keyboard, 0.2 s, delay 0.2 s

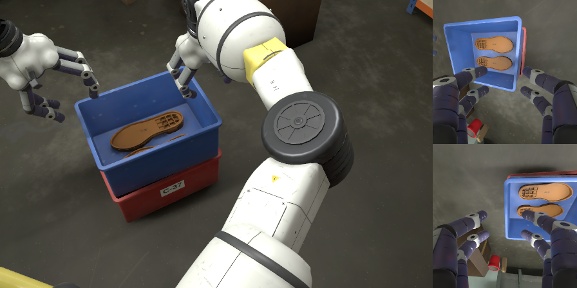R -42 866 901, -2 97 26, -90 10 -43, 89, tips 30 -58 235, 29 57 235, -29 58 234, -29 -58 235. L -421 854 812, 33 93 14, -83 36 -43, 90, tips 29 58 234, 29 -58 234, -29 -58 235, -29 58 234. Camera 1340, -1 80 60, 100 1 0

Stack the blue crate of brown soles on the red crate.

esc
